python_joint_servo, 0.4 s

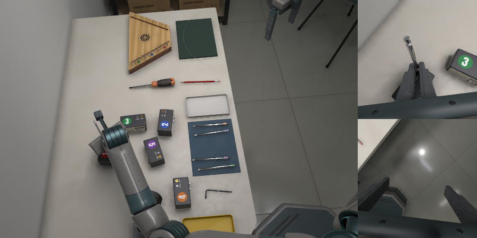R joints 98 38 -83 70 -88 103 -148, 721 -334 213, 0 0 -100, 0 -100 0, 128. L joints 62 41 -42 70 49 -73 -162, 856 455 73, 58 3 -81, 5 -100 0, 10. Torso joints 628. Camera 228 550 1126, 41 -30 -86, -64 -77 -4
right.servo_j([1.708, 0.672, -1.447, 1.225, -1.541, 1.802, -2.578])
right.gripper.move(0.128)
left.servo_j([1.076, 0.719, -0.735, 1.217, 0.851, -1.269, -2.834])
left.gripper.move(0.010)
torso.move(0.628)

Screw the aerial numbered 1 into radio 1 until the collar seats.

right.servo_j([1.709, 0.673, -1.447, 1.227, -1.541, 1.803, -2.577])
left.servo_j([1.076, 0.717, -0.738, 1.212, 0.852, -1.272, -2.837])
left.gripper.move(0.023)
